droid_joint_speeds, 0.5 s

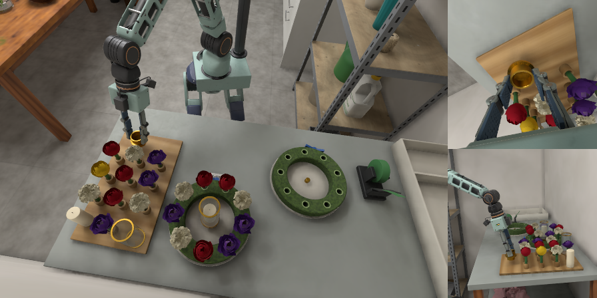R joints 50 17 12 99 -2 48 -8, 455 -336 88, 24 -14 -96, 50 87 0, 44. Torso joints 221. Base. Camera 930 -136 716, -52 12 -85, 16 99 4

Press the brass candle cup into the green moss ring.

[0.00, -0.12, 0.02, -0.35, 0.06, 0.47, -0.13, 0.74, 0.000, 0.000, 0.000, 0.000]
